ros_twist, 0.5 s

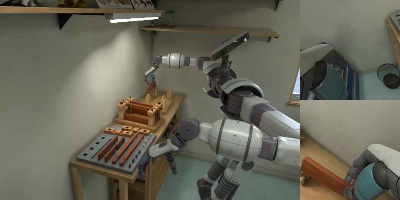R 479 -860 239, -22 5 -97, 93 -29 -22, 6, tips 22 45 153, 30 71 154, 6 71 154. L 478 496 266, 0 0 -100, -100 0 0, 119, tips 22 14 152, 30 -130 154, 6 -130 154. Base. Camera 547 1305 920, -3 -93 -37, -100 2 2

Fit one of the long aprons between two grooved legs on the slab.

right_twist: {linear: {x: -0.002, y: -0.007, z: -0.008}, angular: {x: 0.00, y: 0.00, z: 0.00}}
right_gripper: {position: 0.000}
right_thumb: {thumb_x: 0.002, thumb_y: 0.002, thumb_z: 0.000}
right_index: {index_x: -0.001, index_y: -0.002, index_z: 0.001}
right_middle: {middle_x: 0.000, middle_y: 0.000, middle_z: 0.000}
left_twist: {linear: {x: 0.000, y: 0.000, z: 0.000}, angular: {x: 0.00, y: 0.00, z: 0.00}}
left_gripper: {position: 0.119}
left_thumb: {thumb_x: 0.000, thumb_y: 0.000, thumb_z: 0.000}
left_index: {index_x: 0.000, index_y: 0.000, index_z: 0.000}
left_middle: {middle_x: 0.000, middle_y: 0.000, middle_z: 0.000}
cmd_vel: {linear: {x: 0.000, y: 0.000}, angular: {z: 0.000}}
